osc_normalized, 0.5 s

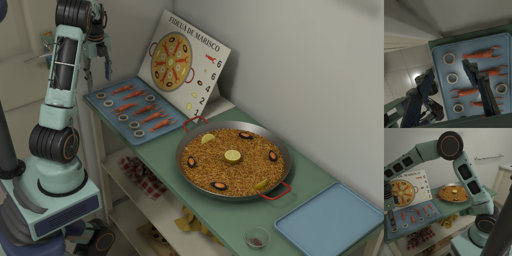R 375 414 881, 0 9 -100, 100 6 0, 68. Base. Camera -302 -1101 1898, 47 63 -61, 80 -59 0

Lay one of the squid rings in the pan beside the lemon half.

[0.020, 0.041, -0.292, 0.008, -0.007, 0.014, 0.31, 0.000, -0.002, 0.000]
